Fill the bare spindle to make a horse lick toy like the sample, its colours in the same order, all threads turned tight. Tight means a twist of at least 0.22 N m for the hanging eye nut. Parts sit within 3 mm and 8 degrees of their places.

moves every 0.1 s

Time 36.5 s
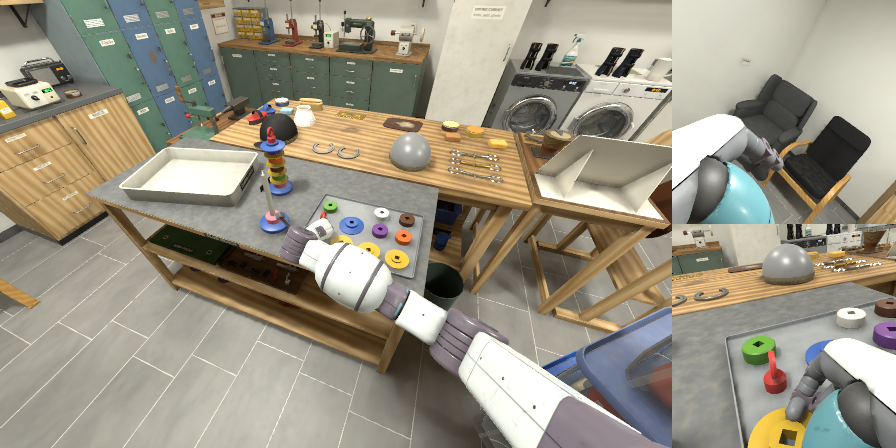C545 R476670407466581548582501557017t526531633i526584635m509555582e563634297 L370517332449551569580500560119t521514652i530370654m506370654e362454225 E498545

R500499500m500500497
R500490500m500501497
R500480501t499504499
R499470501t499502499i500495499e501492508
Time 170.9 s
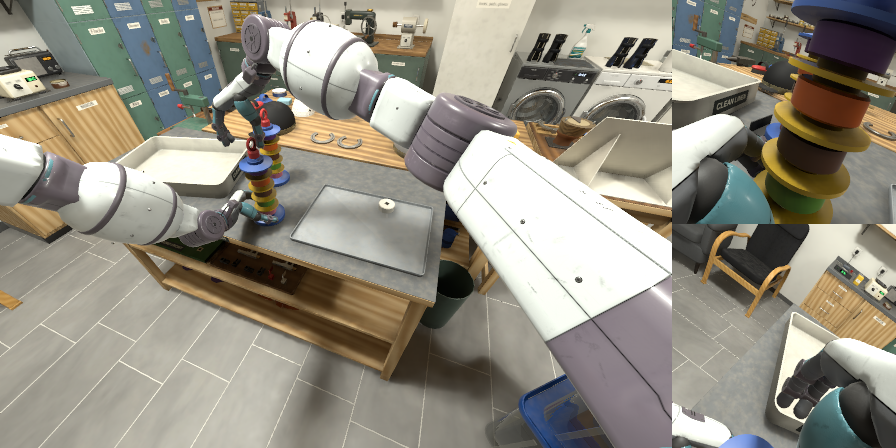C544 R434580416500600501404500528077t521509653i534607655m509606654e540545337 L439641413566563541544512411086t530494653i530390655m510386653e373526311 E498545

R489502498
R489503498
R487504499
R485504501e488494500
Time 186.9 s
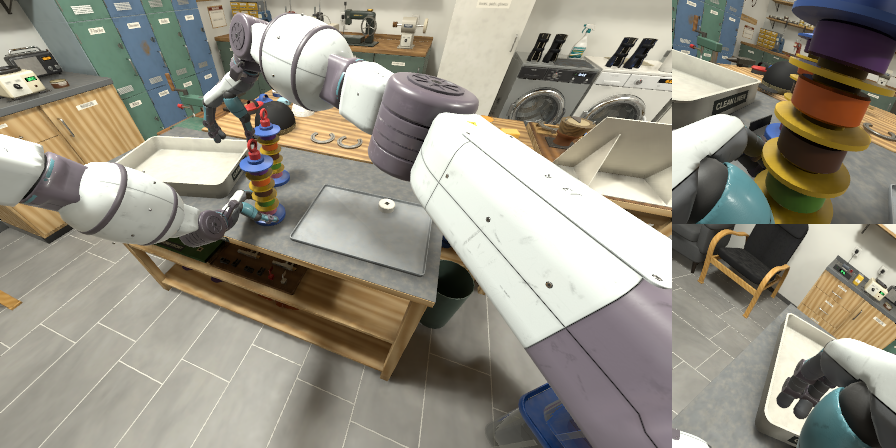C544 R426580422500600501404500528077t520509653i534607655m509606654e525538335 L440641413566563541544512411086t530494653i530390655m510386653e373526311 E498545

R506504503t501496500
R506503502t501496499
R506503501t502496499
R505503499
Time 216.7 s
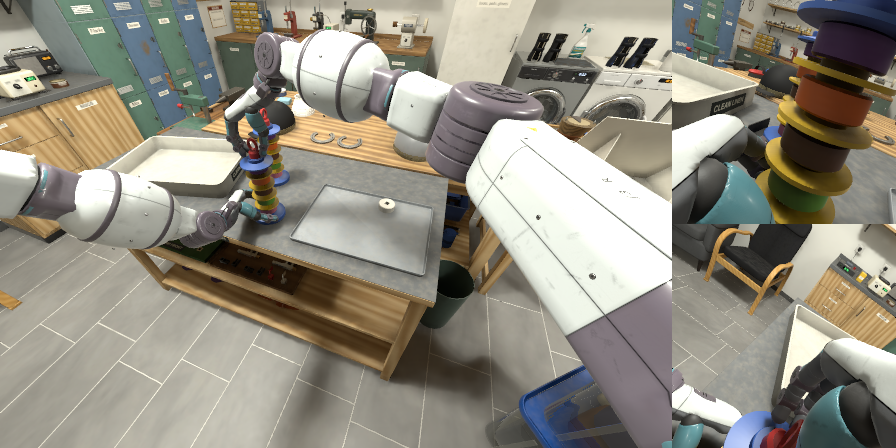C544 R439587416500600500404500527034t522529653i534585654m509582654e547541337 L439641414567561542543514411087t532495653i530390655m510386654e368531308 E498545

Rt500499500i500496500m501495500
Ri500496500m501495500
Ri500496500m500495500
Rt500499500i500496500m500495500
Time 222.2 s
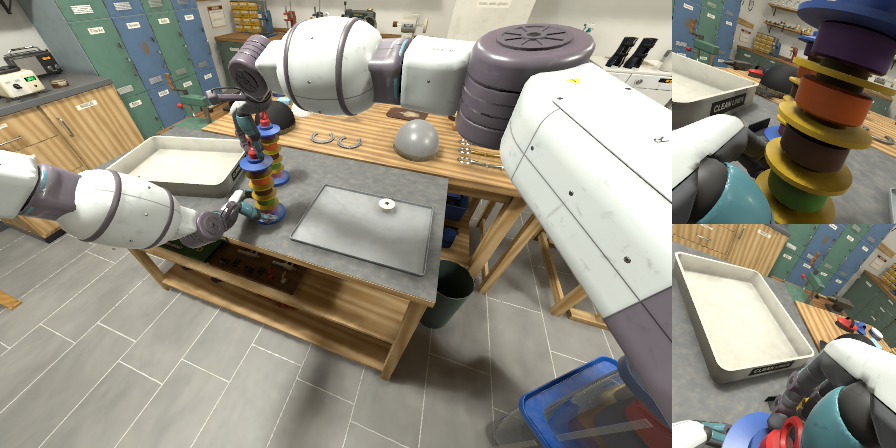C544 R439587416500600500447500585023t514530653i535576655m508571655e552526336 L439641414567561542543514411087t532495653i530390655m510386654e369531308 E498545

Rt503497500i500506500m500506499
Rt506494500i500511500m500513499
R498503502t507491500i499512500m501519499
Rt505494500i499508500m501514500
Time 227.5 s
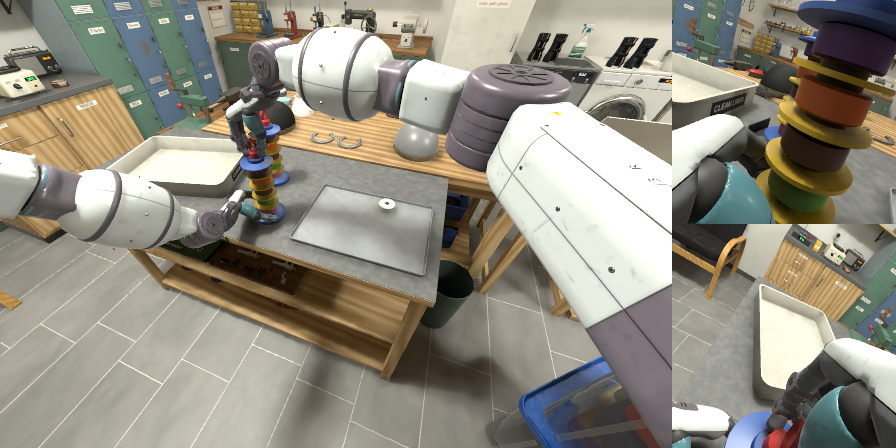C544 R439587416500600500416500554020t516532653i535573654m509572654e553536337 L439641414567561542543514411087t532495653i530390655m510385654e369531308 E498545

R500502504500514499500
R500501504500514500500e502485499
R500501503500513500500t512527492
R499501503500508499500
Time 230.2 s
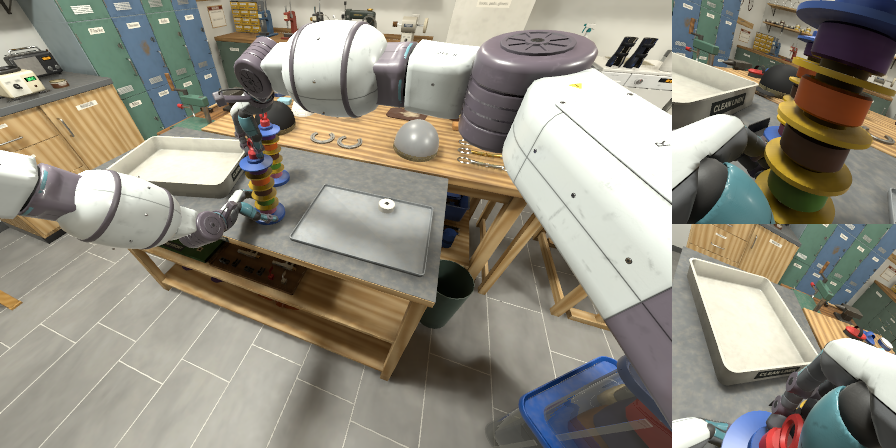C544 R440587416499600501442499581018t517534652i535574655m509570653e553527336 L439641414567561542543514411087t532495653i530390655m510385654e368532308 E498545

R497500501499505499500t501500500i500501500m500501500
R497500501499504499500t501500500
R497500501499504499500t501499500i500501500
R497501502500503500500m500500499
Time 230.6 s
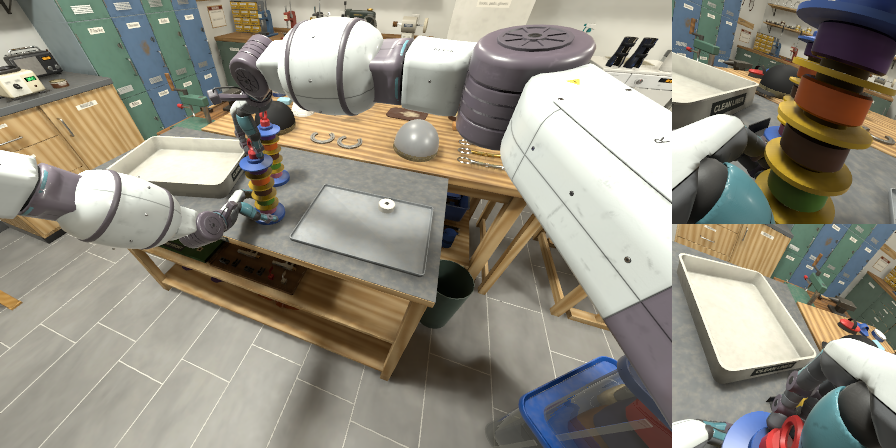C544 R439587416500600500446500584022t515532653i536576655m509572654e552526336 L439641414567561542543514411087t532495653i530390655m510386654e368532308 E498545

R498502502500502500500t502499500i500502500m500501499
Rt503496499i499507499m500507499
Rt506493500i499511500m500514500
R498503502t506491500i499512500m500517500
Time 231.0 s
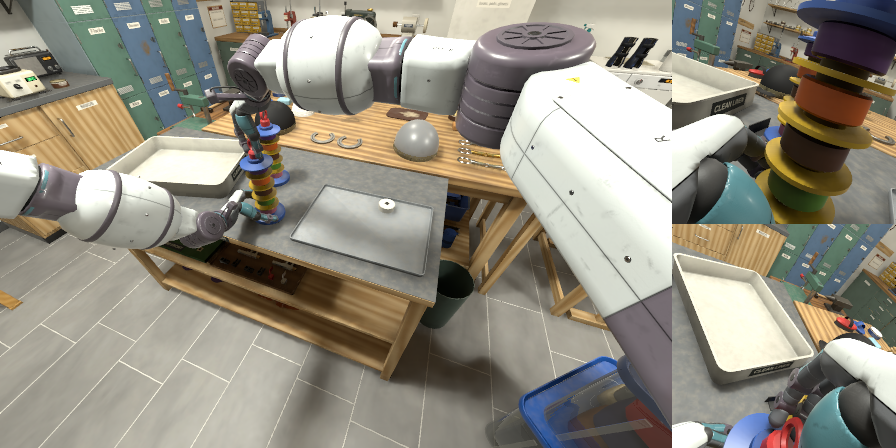C544 R439587416500600500448500585033t518527652i535582654m509580654e552526337 L439642414567561542543514411087t532495653i530390655m510385654e369532308 E498545

Rt503496501m500511501
Rt501500501i499503500m500504501
R500504503t500503501m500499501
R501505504t500504500
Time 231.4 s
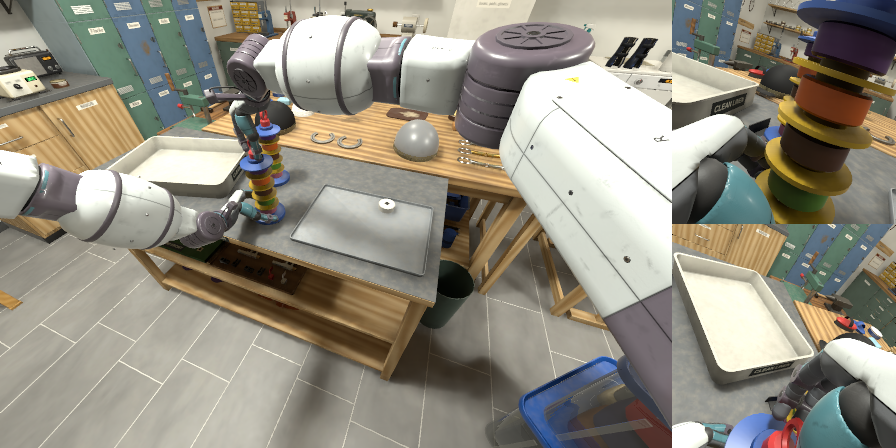C544 R439587416500600500448500585047t521523653i534589655m509591655e552526337 L439642414567561542543514411087t532495653i530390655m510385654e369532308 E498545

Rm500499500
hold
hold
R499492503t500497500i500503500m500503500 L500512500t491501501i500499500m498503501
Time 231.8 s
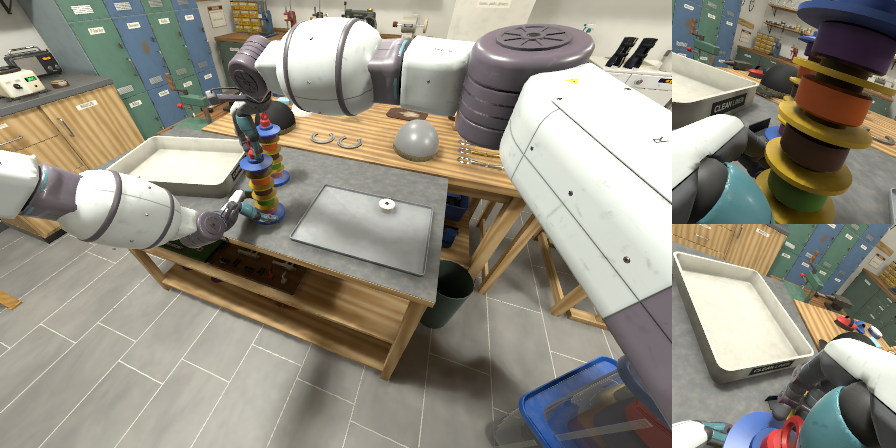C544 R439587416500600500448500585043t522526653i534589655m509589655e552526337 L439641414567561542543514411087t532495653i530390655m510385654e369532308 E498545

R499482503t500494500i500507500m500507500 L500508500t491505501i500495500m498499501
R499474502t500494500e499485498 L501504500t490510500i500490500m498494501
R500472501e500483497 L501500500t490512499i500489499m498491500
R501470500e500482497 L500496500t490511499i500492500m497492500
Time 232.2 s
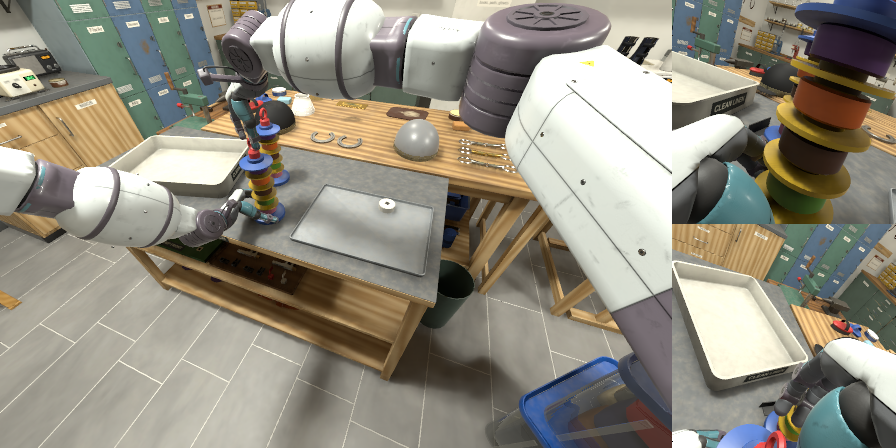C545 R439578416500600500448500585054t521521653i534595655m509596655e552520335 L439641413567562542543513411098t528501654i530382655m509382655e369530307 E498545

R502471497 L499492500t493507499m497495500
R507474488 L496491497t498502500i500499500m498499500
R512480478 L492492495t501499500
R518486470 L487494494
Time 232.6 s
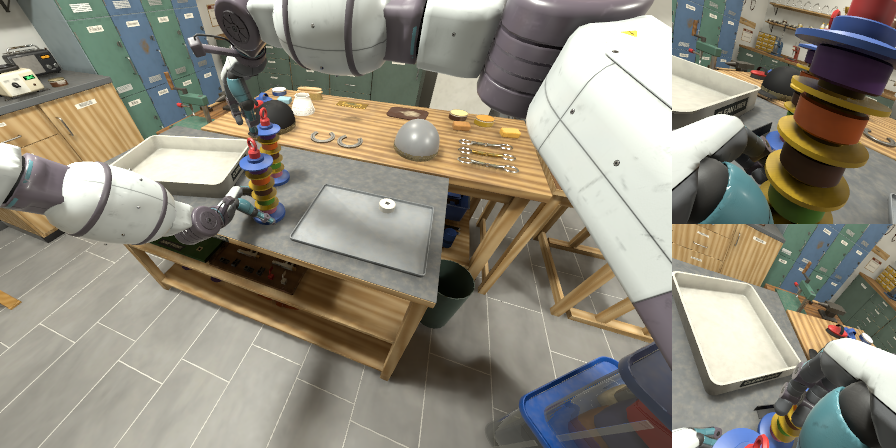C545 R442565411500600500448500585056t521520653i534596655m509596655e557514333 L437637412566562542544514411112t520509653i530377655m506376655e367526305 E498545

R521490465e534484494 L485496493t501498500
R522492463e533484492 L485496492
R520493464e530487492 L484493491
R516494470 L481490490
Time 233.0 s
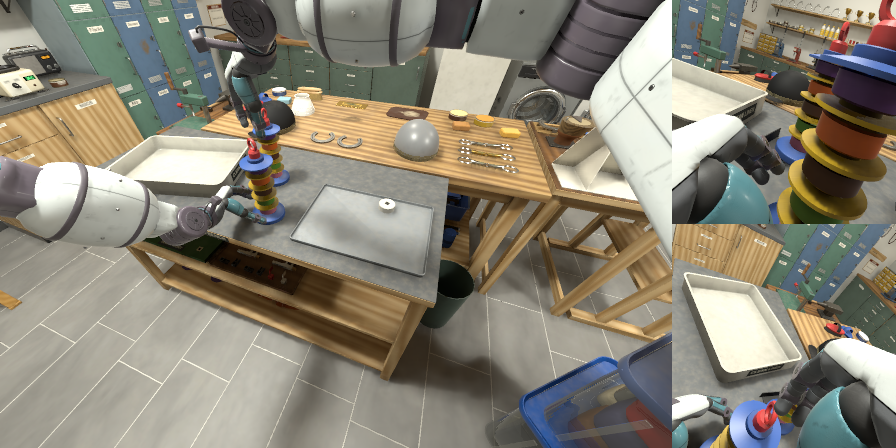C545 R451562396500600501448499585056t521520653i534596655m509596655e572508330 L431635409566562542543514411110t521507653i530377655m506376654e362525300 E498545

R512496479 L478487489
R506500489 L476486488
L474484488
L473484487
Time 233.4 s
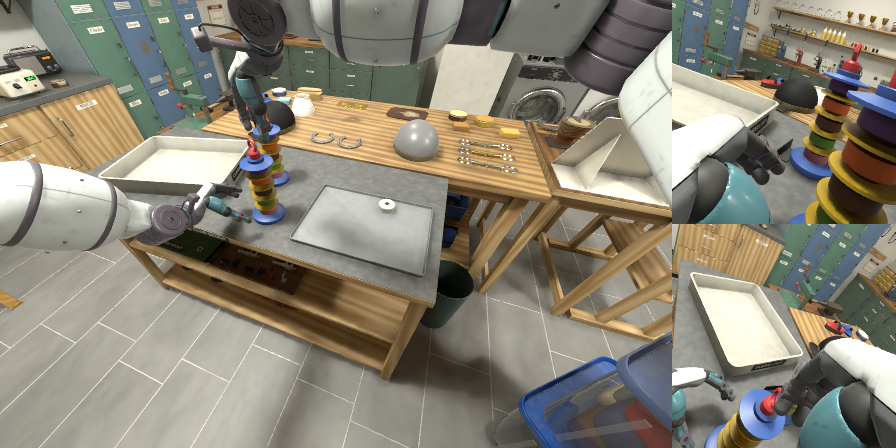C545 R454560390500600500448500585056t521520653i534596655m509596655e577507329 L420629405566562542544514411110t521507653i530377655m506376654e353521291 E498545

L474483487
L478485489
L482489491
L490494495
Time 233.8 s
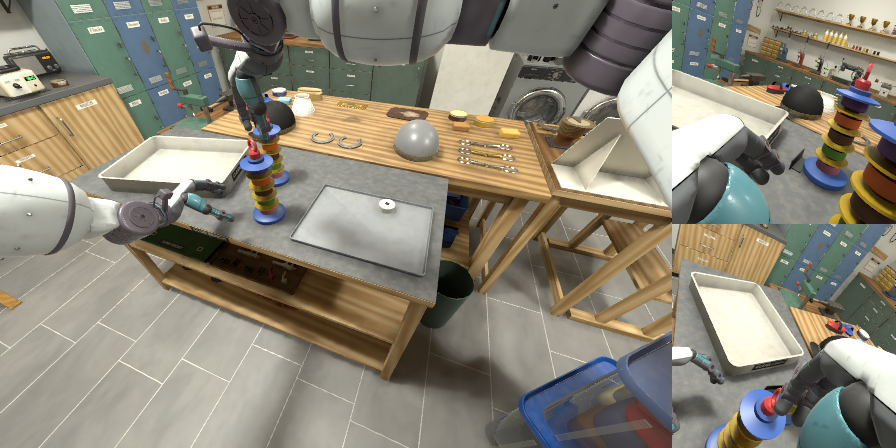C545 R454561390500600500448500585056t521520653i534596655m509596655e576507329 L411622400566562542544514411110t521507653i530377655m506376654e346519280 E498545

hold
hold
hold
hold
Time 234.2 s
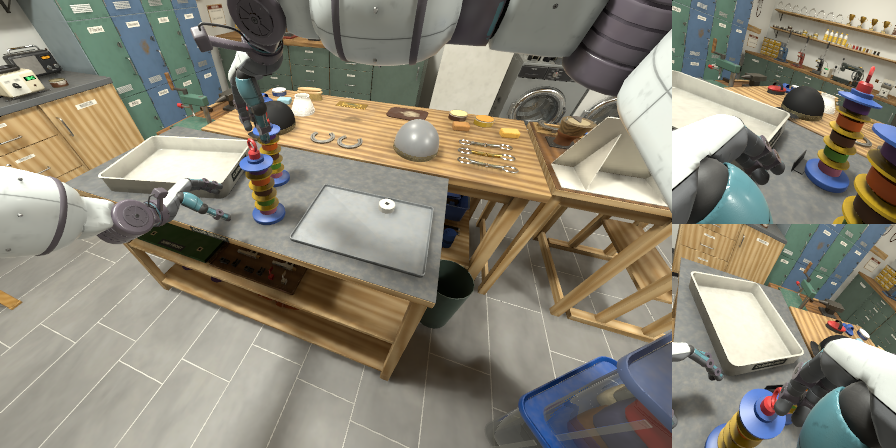C545 R454561390500600500448500585056t521520653i534596655m509596655e576507329 L410622399566562542543514411110t521507653i530377655m506376654e345519279 E498545

hold
R500499499
R500499498
R500498498
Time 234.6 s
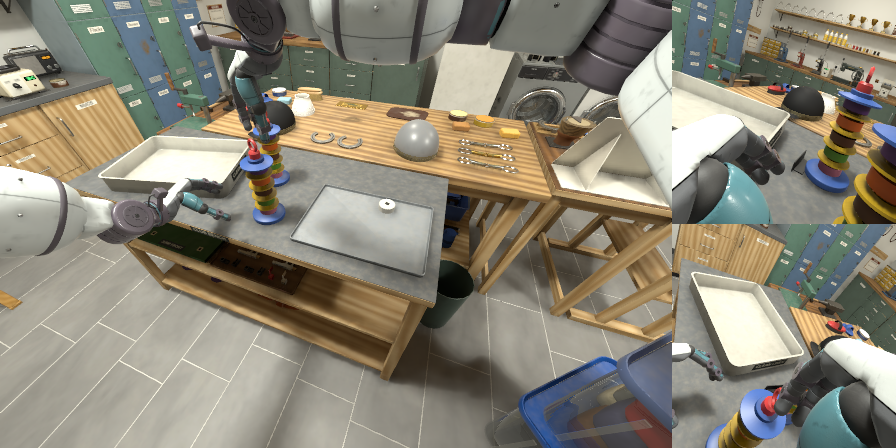C545 R454560389500600500448500585056t521520653i534596655m509596655e577507329 L410622399566562542543514411110t521507653i530377655m506376654e345519279 E498545

R500499498
hold
hold
hold
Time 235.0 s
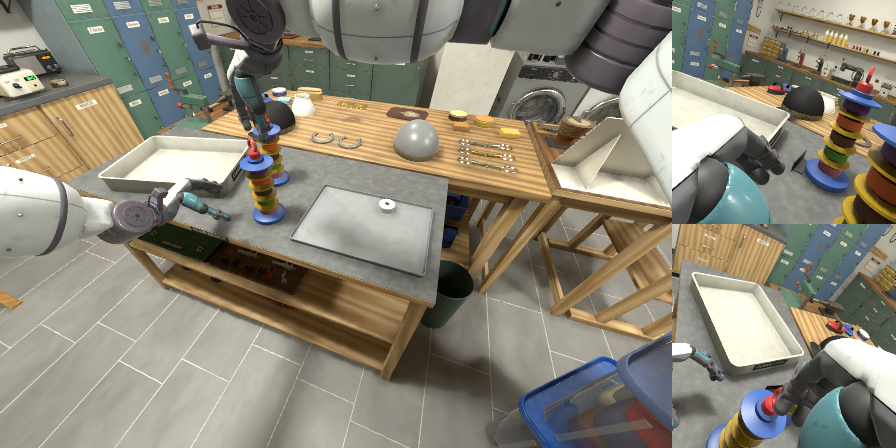C545 R454560389500600500448500585056t521520653i534596655m509596655e577507329 L410622399566562542543514411110t521507653i530377655m506376654e345519279 E498545

hold
hold
hold
hold
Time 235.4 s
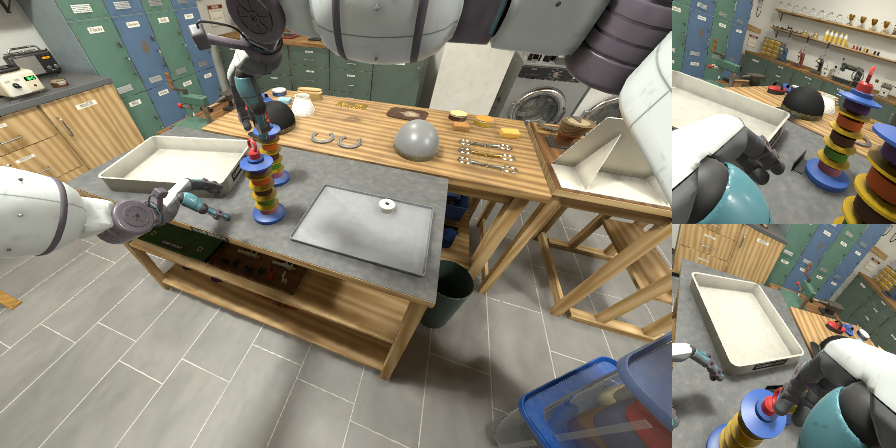C545 R454560389500600500448500585056t521520653i534596655m509596655e577507329 L410622399566562542543514411110t521507653i530377655m506376654e345519279 E498545

hold
hold
hold
hold
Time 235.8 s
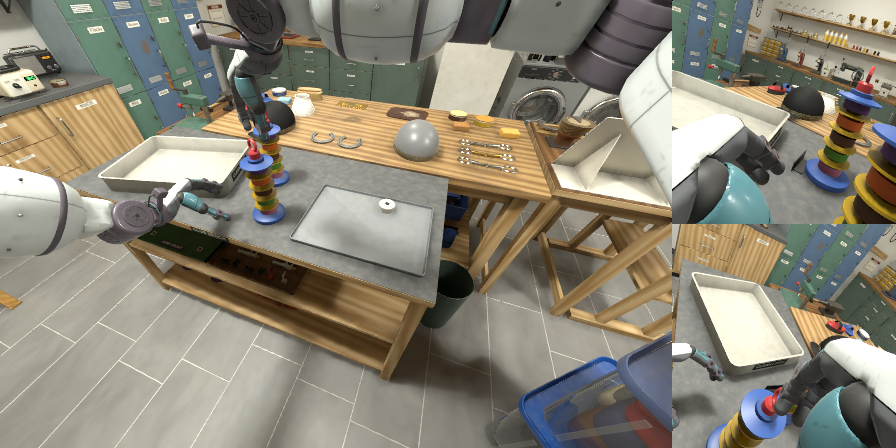C545 R454560389500600500448500585056t521520653i534596655m509596655e577507329 L410622399566562542543514411110t521507653i530377655m506376654e345519279 E498545

done
